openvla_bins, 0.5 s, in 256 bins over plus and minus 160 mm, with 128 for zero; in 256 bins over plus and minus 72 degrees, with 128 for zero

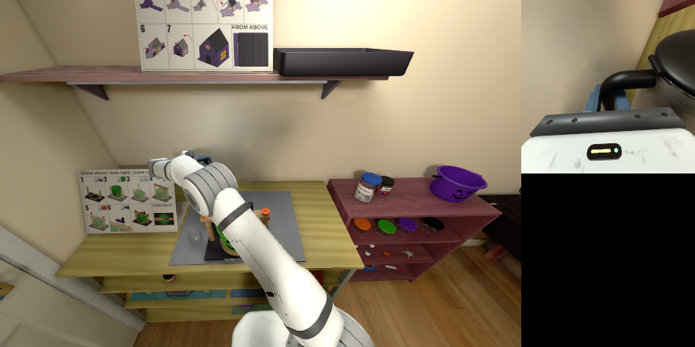R -242 -56 820, 59 -17 79, 50 85 -19, 23. Base. Camera 728, 0 -79 -61

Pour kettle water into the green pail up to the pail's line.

139 127 105 146 119 139 23 128 128 128
